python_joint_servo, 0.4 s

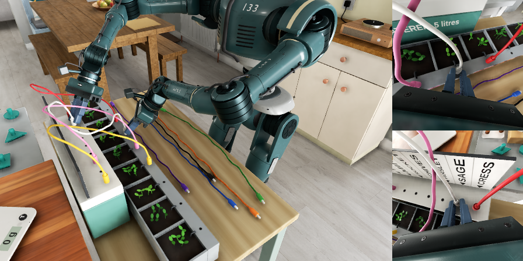R joints 88 37 -105 85 66 -39 37, 636 -138 167, 58 27 -76, 42 -91 0, 12. L joints 74 10 -104 94 32 -58 75, 485 -94 88, 56 -33 -76, -51 -86 0, 12. Torso joints 466. Base. Camera 727 671 673, -45 -65 -61, -82 57 0
right.servo_j([1.536, 0.638, -1.826, 1.478, 1.151, -0.679, 0.651])
right.gripper.move(0.012)
left.servo_j([1.283, 0.167, -1.813, 1.639, 0.555, -1.020, 1.306])
left.gripper.move(0.012)
torso.move(0.466)
base.move(0.000, 0.000, 0.000)

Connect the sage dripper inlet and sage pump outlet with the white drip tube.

right.servo_j([1.540, 0.634, -1.837, 1.480, 1.150, -0.681, 0.659])
right.gripper.move(0.027)
left.servo_j([1.281, 0.166, -1.815, 1.640, 0.559, -1.024, 1.305])
left.gripper.move(0.027)
torso.move(0.465)
